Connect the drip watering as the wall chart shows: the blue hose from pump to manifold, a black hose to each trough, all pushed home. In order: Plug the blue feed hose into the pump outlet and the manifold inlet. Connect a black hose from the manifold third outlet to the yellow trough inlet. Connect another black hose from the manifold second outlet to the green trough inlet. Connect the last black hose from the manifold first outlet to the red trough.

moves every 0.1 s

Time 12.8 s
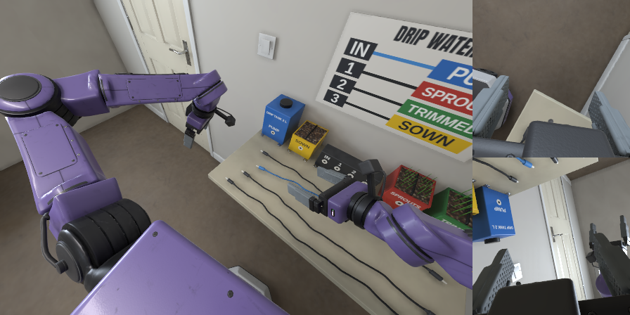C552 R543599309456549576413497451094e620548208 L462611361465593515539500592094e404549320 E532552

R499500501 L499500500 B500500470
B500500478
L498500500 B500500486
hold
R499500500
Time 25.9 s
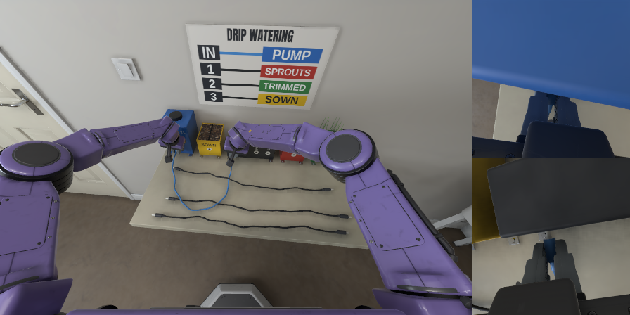C549 R494649384484591539597521491012e554565306 L428649391486591538598519490012e404566300 E500549

R500500507 L500500507502500500500
R501500511502500500500 L501501511
R501501514 L501501515
R501501515 L501501515502500500500
R501501516502500500500 L501501516
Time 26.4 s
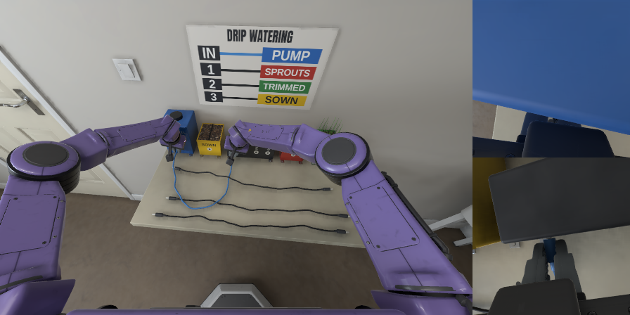C549 R494649387485591539597520491012e552567308 L428649394486591538598519491012e406568303 E500549

R501501517 L501502517
L501502514
hold
R500500507502500500500 L500501508
R500500503501500500500 L500500504502501500500
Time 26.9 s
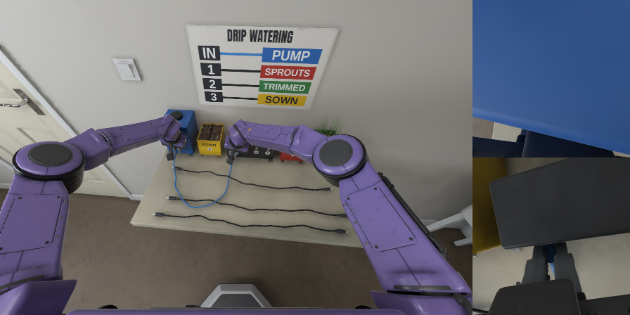C549 R494650388485591539598520491012e552569308 L429649394486591538598519491012e407568303 E500549

R500499500 L500500500
R500499497 L500499498501501500500
R500499497 L500499498
hold
hold
hold
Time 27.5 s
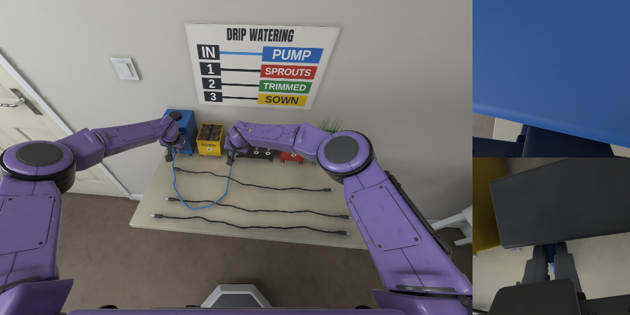C549 R494649386485590540597520491012e553566306 L428649392486591539598519490012e405566300 E500549

hold
hold
R500499499500500500500
hold
hold
hold
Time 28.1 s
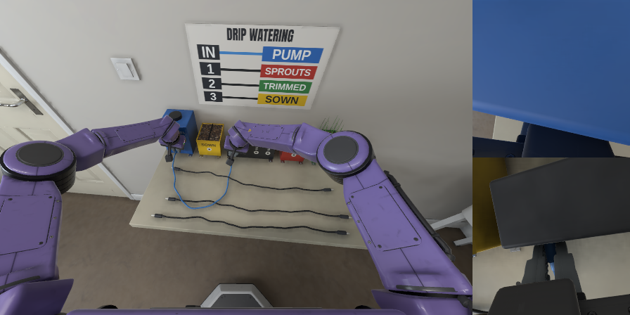C549 R494649386485590540597520491012e553566306 L428649392486591539598519490012e405566300 E500549

R500499498500500500514 L500499498499500500514
hold
hold
hold
R500497499500501500500 L500497499500499500500
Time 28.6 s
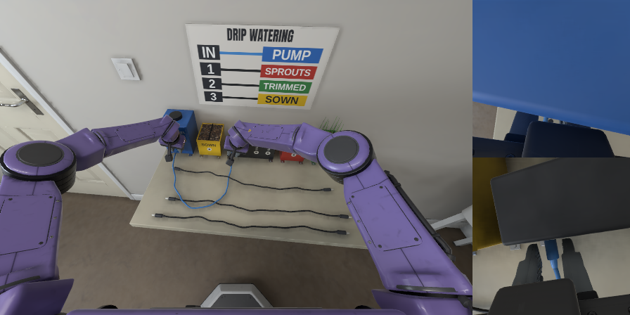C549 R494649386485590540597520491026e553566306 L428649392486591539598519490026e405566300 E500549

R500489495499503500500 L500491496500498499500
R504480489498507500500 L499483491501495499500
R513475482498513499500 L500476485501491499500
R525475477498518498500 L501475481501486498500
R538482475497522498500 L503481479501483498500
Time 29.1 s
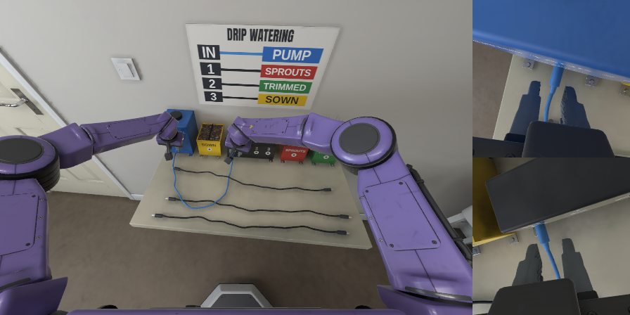C549 R499641380492591540595519476026e556557305 L428642387483591538598517502026e402561298 E500549

R546490475497524498500 L505488478502481498500
R550495475497525498500 L506493478502480498500
R551497475497525498500 L506495479501480498500
R552497475496525498500e519476488 L506496481501480497500
R552498476496525498500 L506498482501480498500
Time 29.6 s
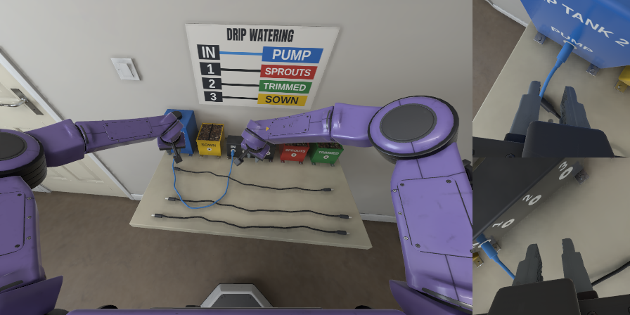C549 R519639370507593536581516444026e565544300 L431639379476591534594514530026e401556296 E500549

R552499478496525498500 L507499484502480498500
R552500479497525498500 L507500486502480498500
R553501480497525497500 L508501488502481497500
R554502481497525497524 L508502490501481497500
R553503482497525498500 L508503491501481497500
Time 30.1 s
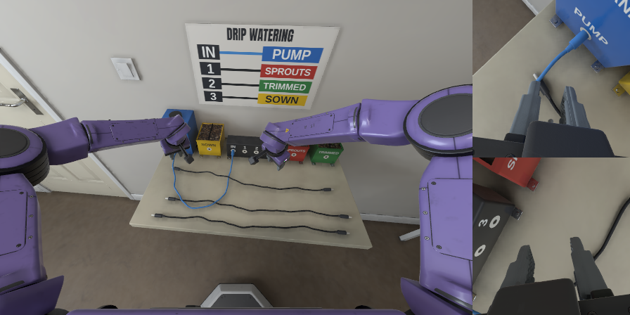C549 R541639361521594527557511418050e573538296 L434639373470591529583509555026e403554297 E500549

R553505483496525498500 L508504492501480498500
R553505484496525498500 L508504493502480498500
R552506484496525498500e515497494 L509504494502480498524
R552505484497524498500 L508504494502480498500
R552505484497524497500 L508505495502480497500
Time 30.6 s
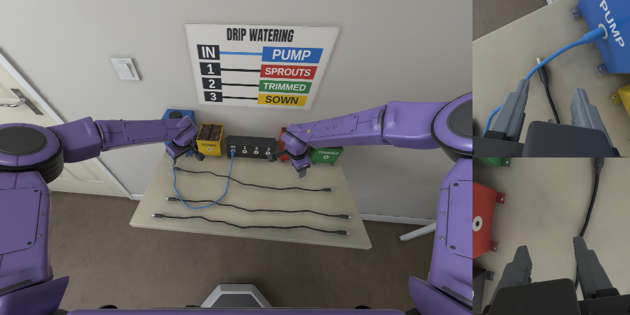C549 R562641354530594513525506403050e581537292 L437641370466591522563505577050e407555299 E500549

R552505484497524497500 L508505495501480497500
R552505484497525498500 L509505495501481497500
R551504484497525498500 L509505495502481498500
R549504485497524498500 L509505495502481498500
R544504486497521498500 L508505496502483498500
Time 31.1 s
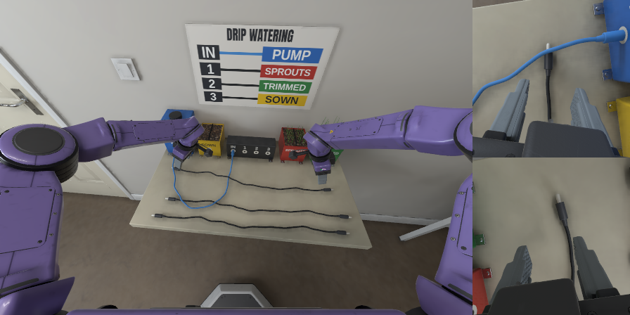C549 R583643348535594498490501401050e589538290 L441643369464592514540501592050e411558301 E500549

R537504488498518498500 L507503497501485498500
R528503491499513498500 L505503497501489499500
R519501493499509499500 L503502498501493499500
R510500496499505499500
hold
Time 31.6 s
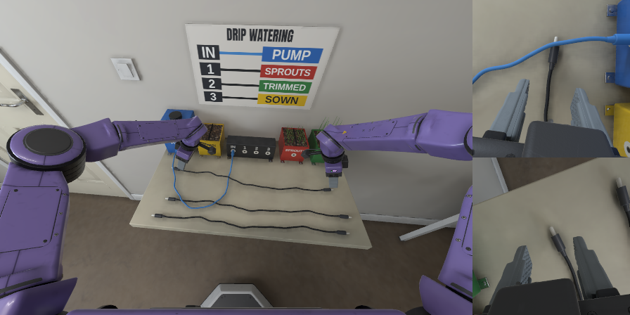C549 R593644345536593490474500403050e593539288 L442644368464593511528499596050e413559302 E500549

R501500500 L500500500500499500500
L500500500
hold
hold
hold
R497503498500494500469 L493505501500500500469
